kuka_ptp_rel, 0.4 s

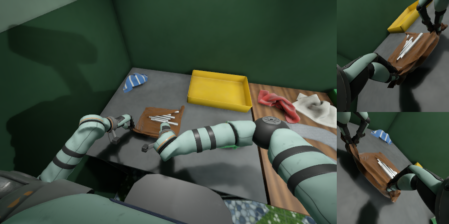R joints 73 12 -90 107 52 -106 140, 355 118 851, 9 13 -99, 97 21 11, 0, tips 12 34 106, 17 43 106, 2 41 106. L joints -12 36 1 133 57 -77 33, 356 280 851, 9 -13 -99, -97 21 -11, 0, tips 12 -34 105, 18 -43 106, 3 -41 104. Torso joints 265. Base. Head 14 49. Camera 120 21 1382, 56 16 -81, 25 -97 -2

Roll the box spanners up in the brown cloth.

R: PTP_REL {A1 3.18, A2 2.83, A3 3.52, A4 -0.14, A5 1.74, A6 2.41, A7 -4.16}
R: GRIP(0.2)
L: PTP_REL {A1 7.34, A2 1.68, A3 0.68, A4 -1.20, A5 3.98, A6 -5.41, A7 4.56}
